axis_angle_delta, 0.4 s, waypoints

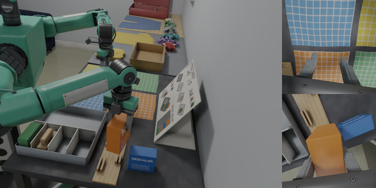R 516 -490 1000, 1 -1 -100, 88 -47 2, 53. L 474 3 976, 0 1 -100, 43 90 0, 49. Base. Camera 442 -1094 1523, 19 82 -53, 98 -16 11

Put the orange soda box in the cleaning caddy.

right position: -14.0 5.6 -1.1; rotation: -0.01 0.05 1.00 11.4; gripper: 5.0
left position: 0.0 0.0 0.0
base: 0.0 0.0 0.0
